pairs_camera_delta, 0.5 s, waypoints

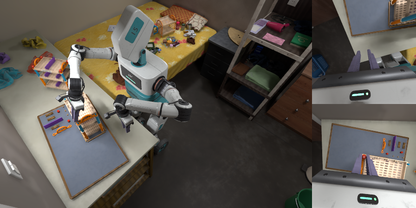R -486 86 1071, -29 72 63, -61 -65 46, 16. L -179 147 1079, -3 60 80, -59 -65 47, 27. Base. Camera 1218, 3 -60 -80

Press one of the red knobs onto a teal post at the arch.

R: position x=+10 y=+2 z=+16 rotation rx=+0.4 ry=+0.2 rz=+0.0 grip=-16 | L: position x=+0 y=+0 z=+0 | base forward=+0 left=+0 turn_left=+0.0
